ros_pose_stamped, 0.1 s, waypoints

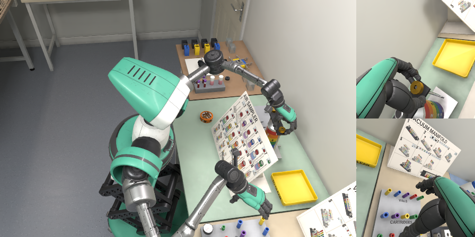R 475 -213 247, 0 0 -100, 100 0 0, 96, tips 15 -12 123, 21 106 124, 4 106 125, -13 107 122, -28 104 102. L 593 215 218, -1 0 -100, -99 17 1, 33, tips 16 -22 124, 24 -70 125, 6 -71 125, -10 -42 56, -22 -41 51. Base. Camera 337 -745 1188, -16 67 -72, 97 25 2
right_pose: {position: {x: 0.4747, y: -0.2134, z: 0.2472}, orientation: {x: -0.708, y: -0.706, z: 0.002, w: 0.001}}
right_gripper: {position: 0.0960}
right_thumb: {thumb_x: 0.0149, thumb_y: -0.0120, thumb_z: 0.1231}
right_index: {index_x: 0.0211, index_y: 0.1056, index_z: 0.1242}
right_middle: {middle_x: 0.0039, middle_y: 0.1063, middle_z: 0.1253}
right_ring: {ring_x: -0.0125, ring_y: 0.1067, ring_z: 0.1216}
right_little: {little_x: -0.0281, little_y: 0.1044, little_z: 0.1022}
left_pose: {position: {x: 0.5925, y: 0.2146, z: 0.2184}, orientation: {x: 0.646, y: -0.763, z: -0.003, w: 0.005}}
left_gripper: {position: 0.0331}
left_thumb: {thumb_x: 0.0158, thumb_y: -0.0223, thumb_z: 0.1243}
left_index: {index_x: 0.0244, index_y: -0.0703, index_z: 0.1252}
left_middle: {middle_x: 0.0064, middle_y: -0.0705, middle_z: 0.1252}
left_ring: {ring_x: -0.0096, ring_y: -0.0416, ring_z: 0.0565}
left_little: {little_x: -0.0218, little_y: -0.0413, little_z: 0.0515}
base: {forward: 0.0000, left: 0.0000, turn_left: 0.000}

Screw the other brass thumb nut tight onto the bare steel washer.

right_pose: {position: {x: 0.4751, y: -0.2138, z: 0.2471}, orientation: {x: -0.707, y: -0.707, z: 0.000, w: 0.000}}
left_pose: {position: {x: 0.5938, y: 0.2148, z: 0.2190}, orientation: {x: 0.863, y: -0.505, z: -0.003, w: 0.001}}
left_thumb: {thumb_x: 0.0157, thumb_y: -0.0220, thumb_z: 0.1244}
left_index: {index_x: 0.0244, index_y: -0.0700, index_z: 0.1252}
left_middle: {middle_x: 0.0064, middle_y: -0.0698, middle_z: 0.1252}
left_ring: {ring_x: -0.0096, ring_y: -0.0405, ring_z: 0.0601}
left_little: {little_x: -0.0208, little_y: -0.0390, little_z: 0.0567}
base: {forward: 0.0001, left: 0.0001, turn_left: 0.000}
